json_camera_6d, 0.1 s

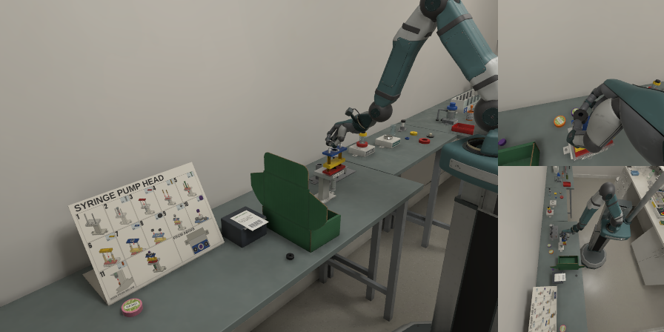R 295 -76 1427, -58 77 26, -11 -39 91, 11, tips 18 28 107, 18 63 108, 7 45 63. Base. Camera 763, -4 -92 -39
{"arm": {"position": [0.295, -0.076, 1.427], "rotation": [-0.809, -0.500, -0.309, -0.108, -0.390, 0.914], "gripper": 0.011, "thumb": [0.018, 0.028, 0.107], "index": [0.018, 0.063, 0.108], "middle": [0.007, 0.045, 0.063]}, "base": [0.000, 0.000, 0.000]}

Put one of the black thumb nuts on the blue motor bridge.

{"arm": {"position": [0.297, -0.073, 1.428], "rotation": [-0.804, -0.510, -0.307, -0.101, -0.391, 0.915], "gripper": 0.000, "thumb": [0.018, 0.031, 0.105], "index": [0.019, 0.058, 0.106], "middle": [0.007, 0.045, 0.063]}, "base": [0.000, 0.000, 0.000]}
